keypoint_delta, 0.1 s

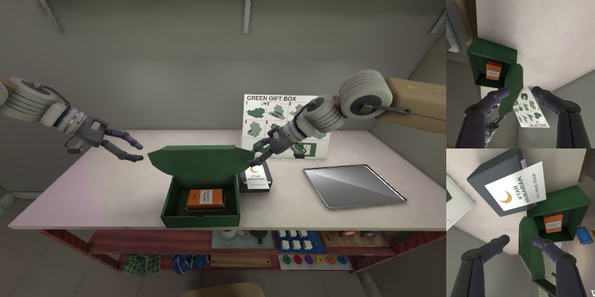R 98 346 367, -57 79 22, -36 0 -93, 37, tips 0 -27 146, 0 27 147. L -264 305 347, 58 78 23, -41 3 91, 38, tips 0 27 146, 0 -27 147. Base. Head -6 40. Camera 1322, 0 64 76, 100 0 0

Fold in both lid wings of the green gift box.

R500500501502500503498500495t500500500i500500500 L518523507496500508499503499t500500500i500500500 B500500500
